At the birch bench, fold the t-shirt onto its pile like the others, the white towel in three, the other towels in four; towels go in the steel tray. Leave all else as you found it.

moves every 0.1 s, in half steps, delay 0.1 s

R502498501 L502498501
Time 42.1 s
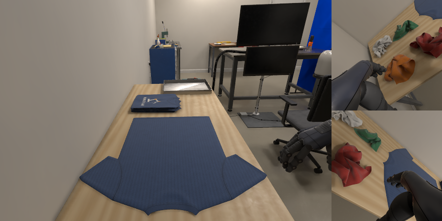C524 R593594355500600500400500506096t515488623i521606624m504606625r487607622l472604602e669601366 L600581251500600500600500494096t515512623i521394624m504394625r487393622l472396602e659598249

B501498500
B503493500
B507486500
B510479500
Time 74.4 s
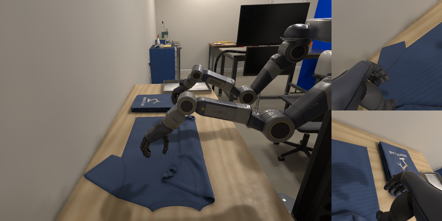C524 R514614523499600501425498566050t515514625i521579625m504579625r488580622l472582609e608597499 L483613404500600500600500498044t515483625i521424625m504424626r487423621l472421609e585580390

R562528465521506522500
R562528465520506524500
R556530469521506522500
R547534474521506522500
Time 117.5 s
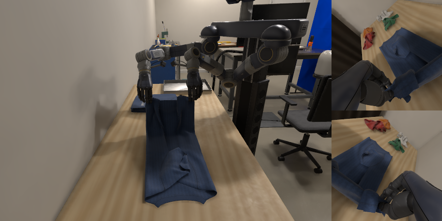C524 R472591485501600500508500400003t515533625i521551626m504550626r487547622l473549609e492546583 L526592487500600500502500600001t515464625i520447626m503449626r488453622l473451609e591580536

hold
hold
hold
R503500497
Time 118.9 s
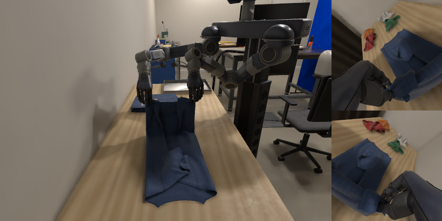C524 R472592473500600500508499400003t515533625i521551626m504550626r487547622l473549609e493546567 L527592476500600500502500600001t515464625i520447626m503449626r488453622l473451609e592581520

B529553500
B530555500
B530555500
B529553500
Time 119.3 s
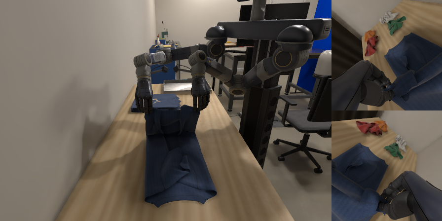C524 R474592446500600500508500400003t515533625i521551626m504550626r487547622l473549609e494546541 L529592448500600500502500600001t515464625i520447626m503449626r488453622l473451609e594581494

B527548500
B523542500
B519534500
B514525500
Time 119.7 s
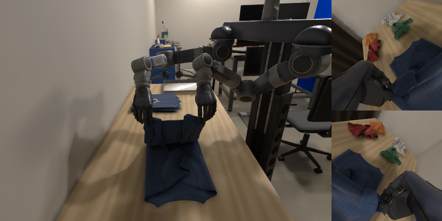C524 R476592422500600500508500400003t515533625i521551626m504550626r487547622l473549609e496546520 L530592425500600500502500600001t515464625i520447626m503449626r488453622l473451609e595581472

B507514500
hold
hold
hold
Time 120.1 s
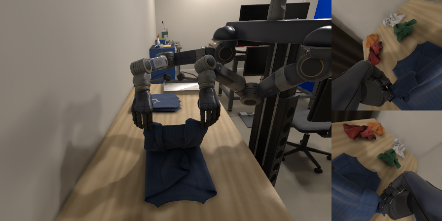C524 R476591417500600500508500400003t515533625i521551626m504550626r487547622l473549609e496546516 L531592419500600500502500600001t515464625i520447626m503449626r488453622l473451609e596581468

hold
hold
hold
hold
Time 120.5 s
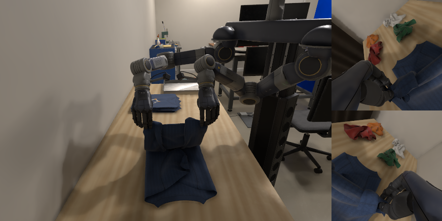C524 R476592417501600500508500400003t515533625i521551626m504550626r487547622l473549609e496546516 L530592420500600500502500600001t515464625i520447626m503449626r488453622l473451609e596581468

hold
hold
hold
hold
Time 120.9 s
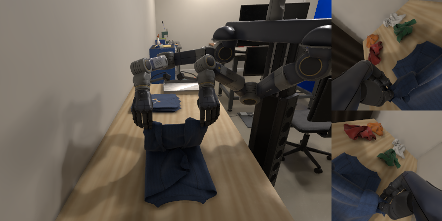C524 R476591417500600500508500400003t515533625i521551626m504550626r487547622l473549609e496546516 L530592420500600500502500600001t515464625i520447626m503449626r488453622l473451609e596581468

R504514480504500502500 L502516479504498502500
R502530464506500500500 L502530464506498500500
R501538457506502500500 L501536457506498500500
R501538457506502500500 L501538457506498500500
